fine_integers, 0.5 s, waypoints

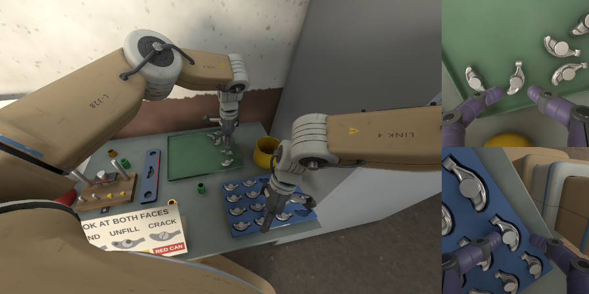R 295 -15 859, -25 2 -97, -97 -3 25, 31, tips 0 -24 146, 0 23 146. L 512 196 878, -1 0 -100, 93 38 -1, 27, tips 0 22 146, 0 -21 146. Base. Head 25 47. Camera 97 34 1347, 62 28 -73, 42 -91 0
29487,-1480,85861,21232,-20699,-2939,3060,0,-2410,14575,0,2310,14630,51157,19605,87833,-17530,-26033,121,2657,0,2174,14585,0,-2143,14622,0,0,0,4308,8195

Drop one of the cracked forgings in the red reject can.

29419,-1465,85758,21220,-20666,-2973,3137,0,-2487,14676,0,2322,14625,51378,19536,87734,-17444,-26119,50,2707,0,2195,14592,0,-2177,14631,8,-11,-4,4282,8193
